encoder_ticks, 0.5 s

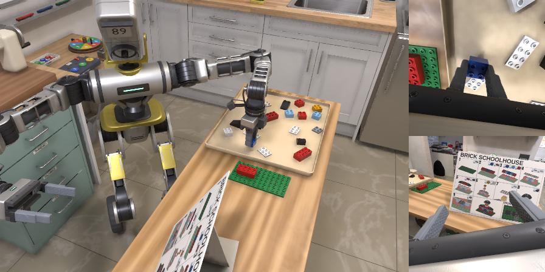R joints 94 46 -86 48 -10 66 -100, 639 -246 214, 40 91 -7, 87 -36 33, 110. L joints 131 79 -121 112 -80 95 -108, 367 374 48, 0 0 -100, -64 77 0, 31. Torso joints 230. Base. Camera 1235 -91 818, -75 25 -61, 31 95 1
3112,2574,1067,2591,1935,2795,905,110,3539,2942,668,3328,1143,3133,822,31,230,0,0,2048

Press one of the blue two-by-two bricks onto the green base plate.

3112,2574,1067,2591,1935,2795,905,110,3464,2697,686,3034,1227,3082,787,0,230,0,0,2048
